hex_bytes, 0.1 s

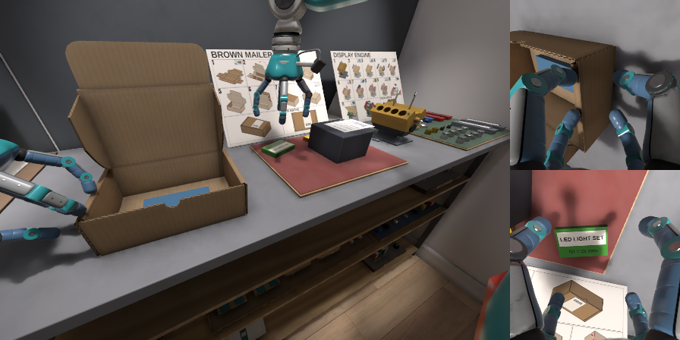R 66 121 475, 0 100 -1, -100 0 7, 106, tips 0 -60 123, 60 0 123, 0 60 123, -60 0 123. L -256 178 190, 55 80 23, -26 43 -87, 51, tips 0 32 123, 32 0 123, 0 -32 123, -32 0 123. Base. Head -35 31. Camera 248, 0 52 85, 100 0 0

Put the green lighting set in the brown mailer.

7CA8028018007FB7E9271800800800800800800800800800800800800800800800800800800984800800800800800800800800800800800800800800800800800
